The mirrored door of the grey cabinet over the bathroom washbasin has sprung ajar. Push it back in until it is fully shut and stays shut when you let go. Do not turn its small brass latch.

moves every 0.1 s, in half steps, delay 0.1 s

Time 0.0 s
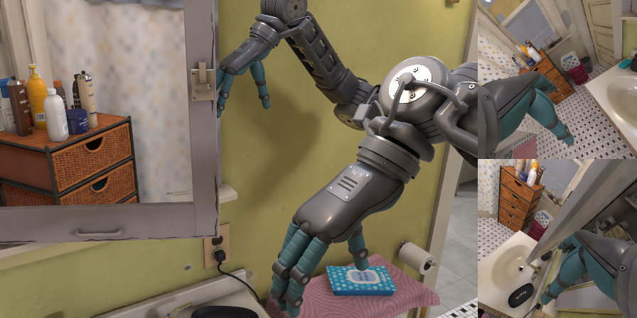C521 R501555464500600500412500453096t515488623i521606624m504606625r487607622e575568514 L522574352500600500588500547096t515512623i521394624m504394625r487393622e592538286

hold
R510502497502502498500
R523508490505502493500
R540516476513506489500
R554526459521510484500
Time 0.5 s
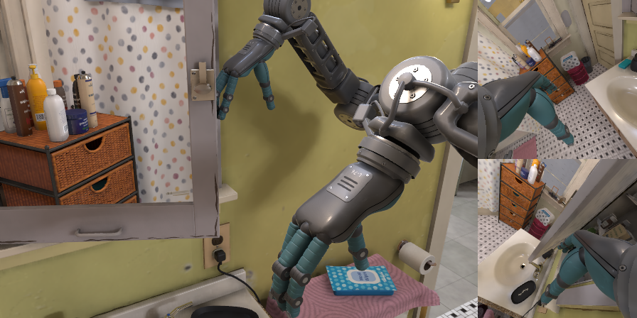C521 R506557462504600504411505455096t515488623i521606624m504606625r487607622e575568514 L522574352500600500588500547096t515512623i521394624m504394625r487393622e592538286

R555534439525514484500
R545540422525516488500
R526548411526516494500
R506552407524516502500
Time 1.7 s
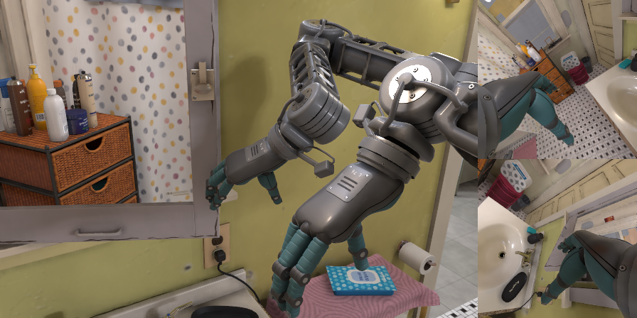C521 R501590425494589544400498491096t515488623i521606624m504606625r487607622e544529496 L522574352500600500588500547096t515512623i521394624m504394625r487393622e591538286

R470544497506506524500e471470450
R480532500503504516500e481484464
R488518501503502510500e488492481
Re495496492
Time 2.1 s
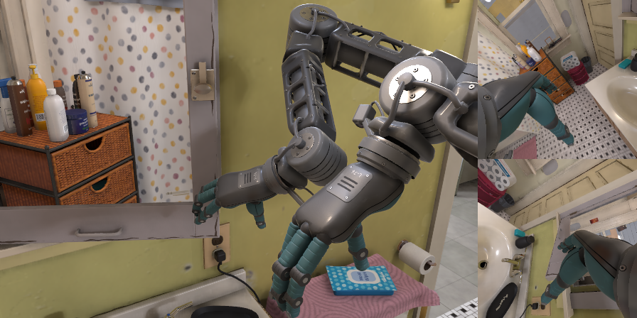C521 R495599425483585549402483495096t515488623i521606624m504606625r487607622e537521484 L522574352500600500588500547096t515512623i521394624m504394625r487393622e592538286

hold
hold
R500500502
R499500512
R498500524
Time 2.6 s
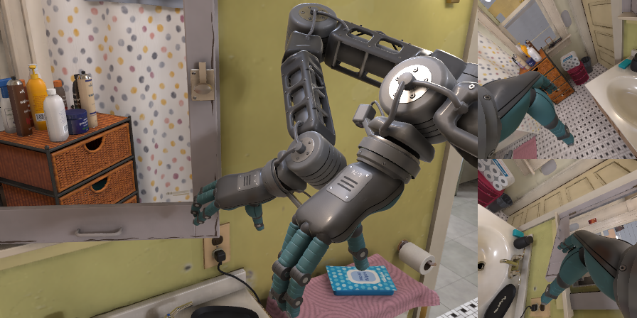C521 R495599425482585549402482495096t515488623i521606624m504606625r487607622e537521484 L522574352500600500588500547096t515512623i521394624m504394625r487393622e592538286

R499498532
R499500536
R498500540
R496500547
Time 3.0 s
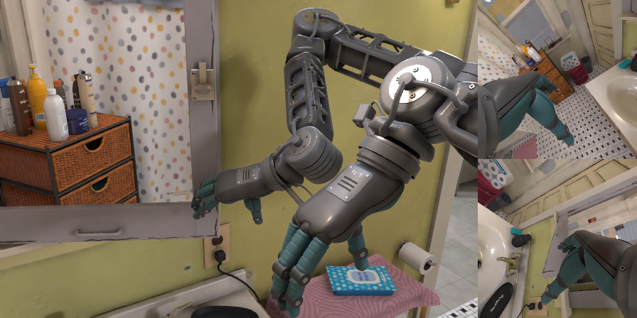C521 R495599432482585549402482495096t515488623i521606624m504606625r487607622e542526493 L522574352500600500588500547096t515512623i521394624m504394625r487393622e592538286

R495498557500502500500
R494498569
R493500575
R491502575502500498500e594654560
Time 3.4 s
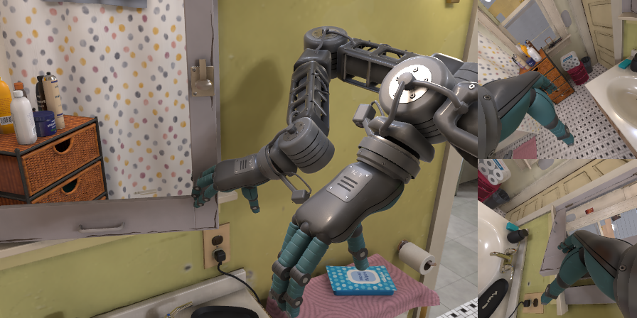C521 R493598442482586549402482496096t515488623i521606624m504606625r488607622e551537504 L522574352500600500588500547096t515512623i521394624m504394625r487393622e592538286

R489504575e589632534
R485502580e586598522
R483502580e577574513
R481500576e565552508
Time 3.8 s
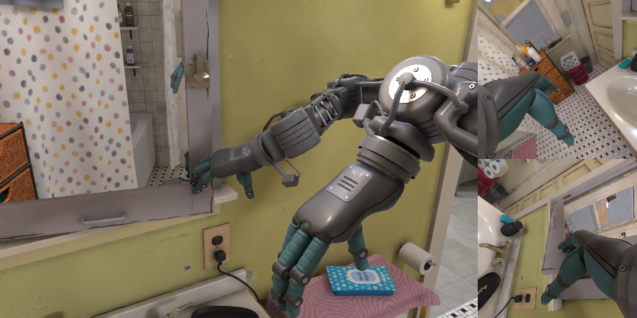C521 R490599459483586549402483495096t515488623i521606624m504606625r488607621e574568514 L522574352500600500588500547096t515512623i521394624m504394625r487393622e592538286

R478500570
R480500564
R481500554
R482500546
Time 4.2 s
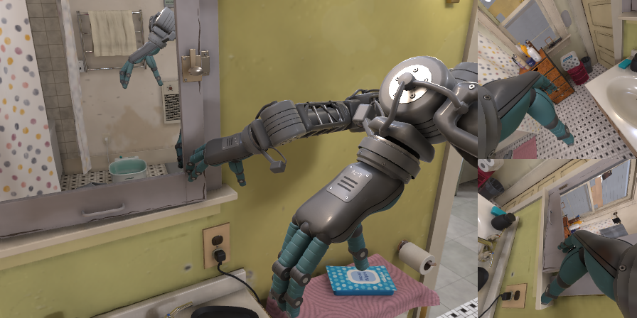C521 R486599473483585549402483495096t515488623i521606624m504606625r488607622e583574514 L522574352500600500588500547096t515512623i521394624m504394625r487393622e592538286

R484500540
R485500532
R488500523
R491500517e502494502
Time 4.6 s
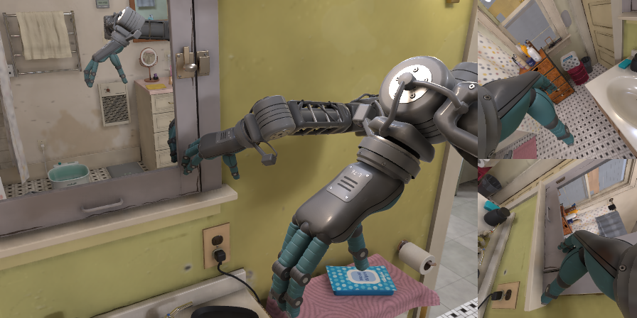C521 R482599481482585549402483495096t515488623i521606624m504606625r488607622e586576514 L522574352500600500588500547096t515512623i521394624m504394625r487393622e592538286

R495502512
hold
Rr497504499
Rr496505499
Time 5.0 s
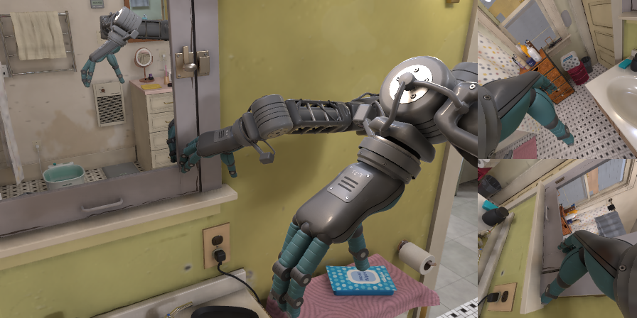C521 R482598481481585549402482494096t515488623i521606624m504606625r491604622e586575515 L522574352500600500588500547096t515512623i521394624m504394625r487393622e592538286

R501502506
R507502491r495506499
R518500474
R531498449r495504499
R544500428r500499500
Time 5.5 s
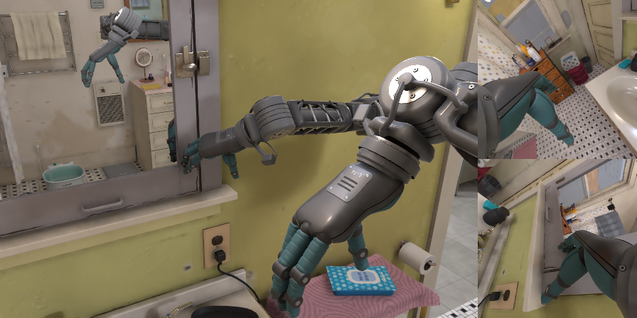C521 R484598478482585549402482495096t515488623i521606624m504606625r486609621e585575514 L522574352500600500588500547096t515512623i521394624m504394625r487393622e591538286

R547500421r501497501e470480501
R546500428r502497501
R537502442
R524500460
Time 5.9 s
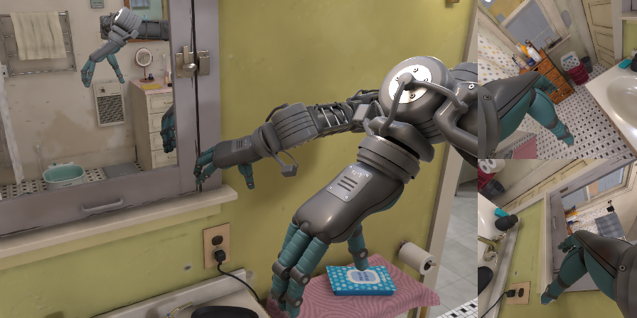C521 R494599463482585549402482495096t515488623i521606624m504606625r487607622e579572514 L522574352500600500588500547096t515512623i521394624m504394625r487393622e591538286

R512500479
hold
hold
hold
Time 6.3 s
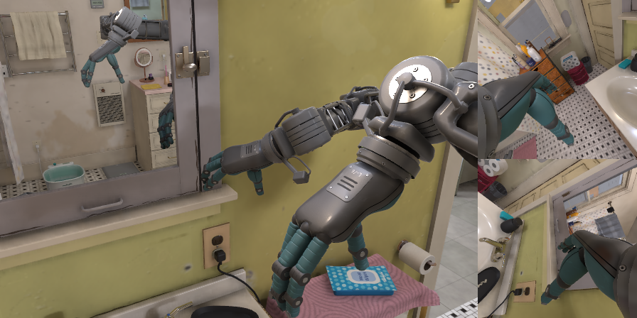C521 R497599459482585549402483495096t515488623i521606624m504606625r487607622e577571514 L522574352500600500588500547096t515512623i521394624m504394625r487393622e592538286

hold
hold
hold
hold
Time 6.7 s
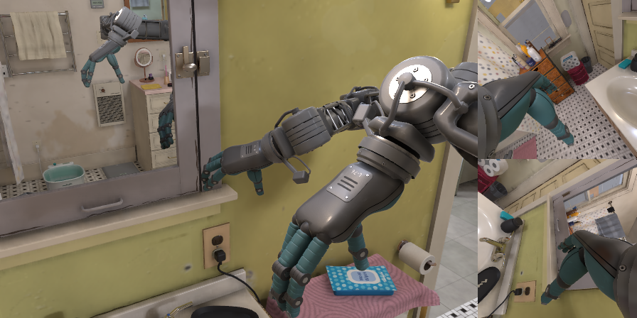C521 R496599459483585549402483495096t515488623i521606624m504606625r487607622e577571514 L522574352500600500588500547096t515512623i521394624m504394625r487393622e592538286

hold
hold
hold
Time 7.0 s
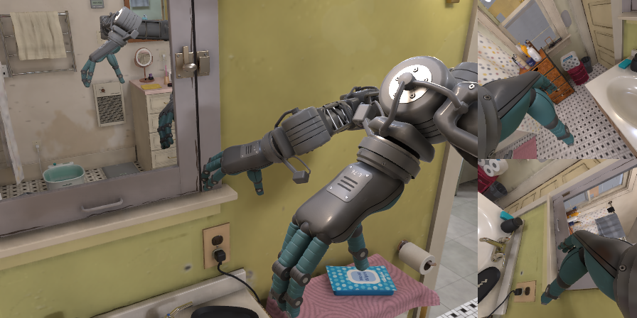C521 R496599459483585549402483495096t515488623i521606624m504606625r487607622e577571514 L522574352500600500588500547096t515512623i521394624m504394625r487393622e592538286

hold
hold
hold
hold
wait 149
done
